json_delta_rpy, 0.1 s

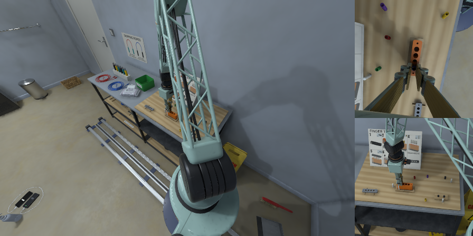R 551 -417 103, 0 0 -100, 0 100 0, 13. Base. Camera 27 148 860, 40 -52 -75, -80 -60 0

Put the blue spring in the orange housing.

{"arm": {"grip": 0.05}}
